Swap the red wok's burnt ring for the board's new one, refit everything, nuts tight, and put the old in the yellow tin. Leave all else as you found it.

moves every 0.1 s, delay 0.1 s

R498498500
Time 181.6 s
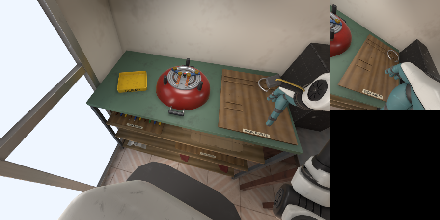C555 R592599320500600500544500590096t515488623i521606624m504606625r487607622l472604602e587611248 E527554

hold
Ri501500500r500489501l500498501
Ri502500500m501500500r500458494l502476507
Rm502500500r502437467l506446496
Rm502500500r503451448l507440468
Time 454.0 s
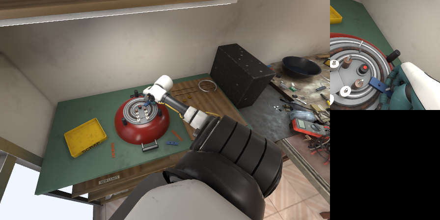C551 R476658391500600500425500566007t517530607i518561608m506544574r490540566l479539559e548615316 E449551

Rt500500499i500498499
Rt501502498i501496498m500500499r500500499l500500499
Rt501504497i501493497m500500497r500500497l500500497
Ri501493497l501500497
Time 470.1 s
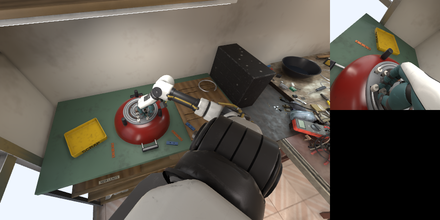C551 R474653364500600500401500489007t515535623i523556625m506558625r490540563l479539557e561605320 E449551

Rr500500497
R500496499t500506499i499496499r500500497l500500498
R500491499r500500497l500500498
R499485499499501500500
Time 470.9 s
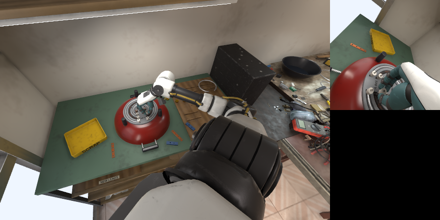C551 R474644364500600500400500501007t515535624i523555625m506557625r490541557l479540552e566597323 E449551

R500489500500520500500
R500491500500521500500
R502492501500521500500r500502499l500501499
R504494502500520500500
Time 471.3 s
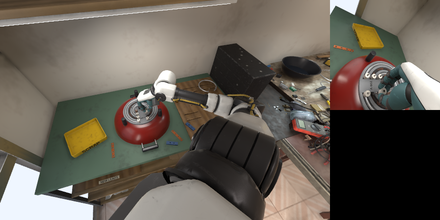C551 R475641364500600500404500530006t515535624i524555625m506557625r490542556l478542551e570594322 E449551

R507495504500520499500
R509497505500520500500
R510498506500521500500
R511499506500521500500
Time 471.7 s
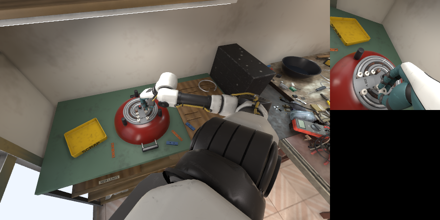C551 R479640366499600499417500555006t515535624i524555625m506557625r490543556l478542551e574590322 E449551

R512499506500521499500
R512499506500520499500
R511499506500520500500
R511499507501520500500
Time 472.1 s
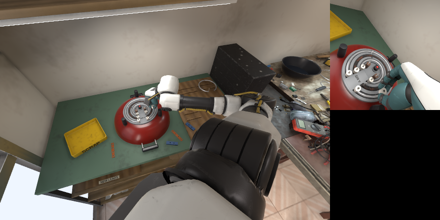C551 R484640369500600499436500577006t515535624i524555625m506557625r490543556l478542551e575589321 E449551

R511499506500520500500
R511499506500520500500
R511499507500521499500
R511500507500521499500
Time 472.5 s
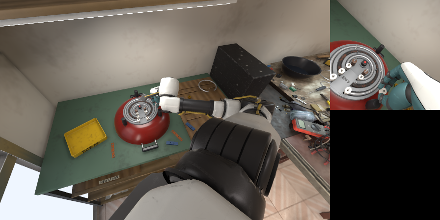C551 R489640372499600500460500592006t515535624i524555625m506557625r490543556l478542551e574595318 E449551

R511499506500520500500t502506498
R511499506500520500500
R512499507500520499500
R512499507500521499500
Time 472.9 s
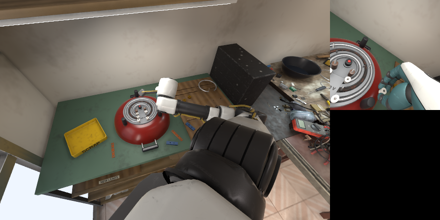C551 R494640375499600499488500599006t516535624i524555625m506557625r490543556l478542551e570602315 E449551

R512500507500520499500
R512501507500520500500
R513502507500520499500
R514504508501521499500
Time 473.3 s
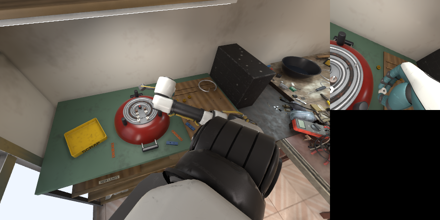C551 R500641379499600499517501599006t516535624i524555625m506557625r490543556l478542551e564608313 E449551

R515507508500521499500
R517512510500520500500
R520517511500520500500i499496498m500497499
R523525513501520500500
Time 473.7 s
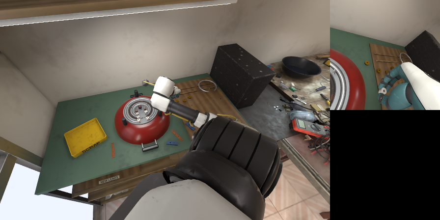C551 R506645382499600500541501591006t516535624i524555625m506557625r490543556l478542551e561611312 E449551

R527534515500520499500
R530541517500520499500
R531542518500520500500
R527540515501517500500
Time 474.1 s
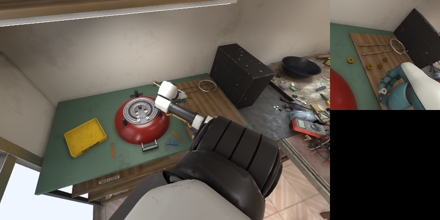C551 R519662390499600499568501574006t516535624i524555625m506557625r490543556l478542551e556615310 E449551

R521537511501513500500
R512531506501508499500
R505523502500504499500
R501514500
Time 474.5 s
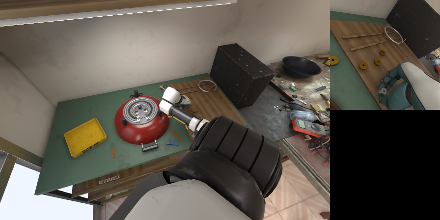C551 R525675393500600500577500564006t516535624i524555625m506557625r490543556l478542551e550618309 E449551

hold
R499500499501500500500
R499498499
hold
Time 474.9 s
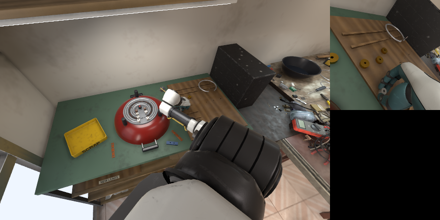C551 R525677393500600500577500564006t516535624i524555625m506557625r490543556l478542551e549619309 E449551

Rt500505499i499497499m500498499
Rt500502500i500499500m500499500
R500498500500499500500t500499500i500501500m500501500
Rt500497500i500503500m500503500
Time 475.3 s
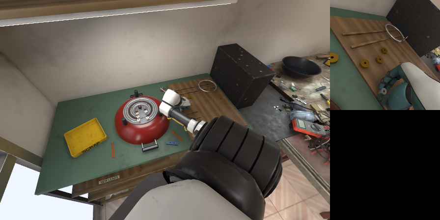C551 R525677393500600500577500564008t515533624i524556625m506557625r490543556l478542551e550619309 E449551

Rt500495500i500505500m500505500
Rt500493500i500509500m500509500r500498504l501498503
Rt500497500m500506500r500499503l501497504
Rt500499500r500498506l500499503
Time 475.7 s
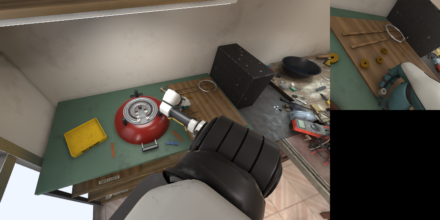C551 R525677394500600500576500564023t515527624i524564625m506566625r490542559l478540553e550619309 E449551

R498494499r500500504l500499502
R497486500r500500504l500500502
R491477505500502500500r500500502
R482468512500504500500r500500502l500500502
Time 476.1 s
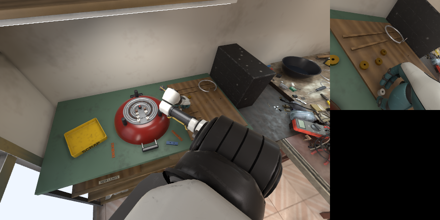C551 R524673394500600500577500564023t515528624i524566625m506566625r490541563l478540556e550618310 E449551

R474463519500506500500r500500502
R470460521500507500500l501500502
R468460522500508500500r500499501
R468459522500508500500r500499501
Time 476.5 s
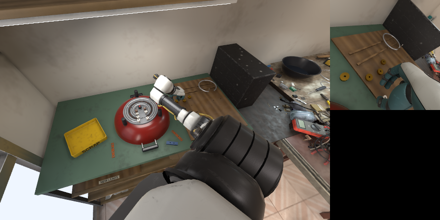C551 R513658402500600500583500556023t515528624i524566625m506566625r490541565l479540558e534616318 E449551

R469460521500507500500l500500501
R472461519500507499500
R476468516500506499500
R482476511500504500500
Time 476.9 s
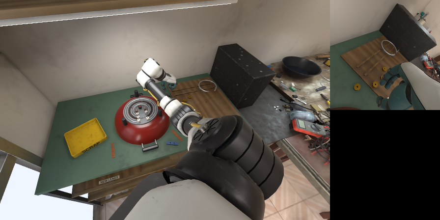C551 R502643411500600500588500548023t515528624i524566625m506566625r490540566l478540559e515608327 E449551

R490485506
R497492501501501500500
R500497499
hold
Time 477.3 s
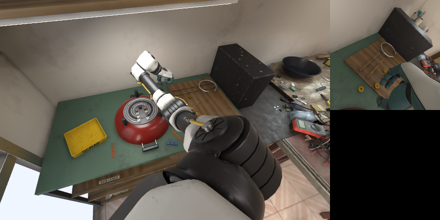C551 R499640412500600500589500546023t515528624i524566625m506566625r490540566l478540559e511606328 E449551

hold
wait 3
R501498498
hold
hold
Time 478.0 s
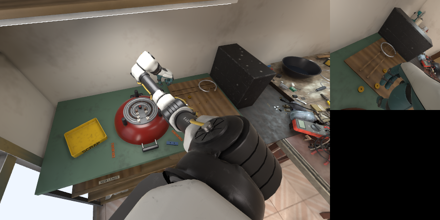C551 R499640412500600500589500546023t515528624i524566625m506566625r490540566l478540559e511606328 E449551

hold
hold
B498506502
B495516504
B492527507
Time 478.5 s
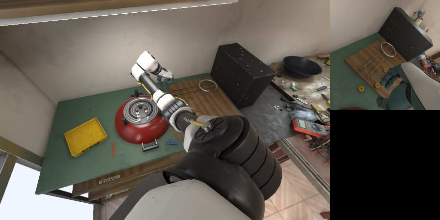C552 R499640411500600500589500546023t515528624i524566625m506566625r490540566l478540559e510606326 E449551

R498494493 B489537509
B487545512
B485551513
B484553514
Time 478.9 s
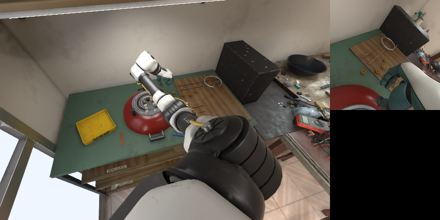C551 R499639411500600500589500546023t515528624i524566625m506566625r490540566l478540559e511606327 E449551

B484553514
B485552514
B487547512
B488540510
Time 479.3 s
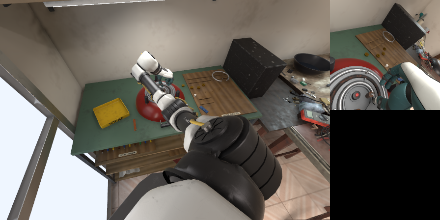C551 R499639413500600500589500546023t515528624i524566625m506566625r490540566l478540559e512606329 E449551

B491531508
B494520506
B497509503
hold
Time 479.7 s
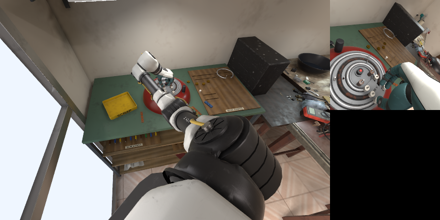C551 R500639414500600501589500546023t515528624i524566625m506566625r490540566l478540559e512606331 E449551

hold
hold
hold
hold
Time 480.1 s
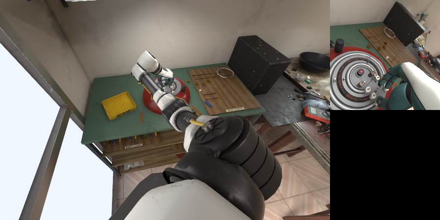C551 R499640412500600500589500546023t515528624i524566625m506566625r490540566l478540559e511606327 E449551

hold
hold
hold
hold
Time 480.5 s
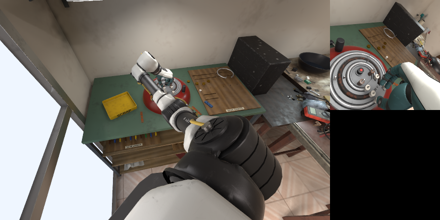C551 R499640412500600500589500546023t515528624i524566625m506566625r490540566l478540559e511606328 E449551

hold
R500493498
R500491498
R499499499
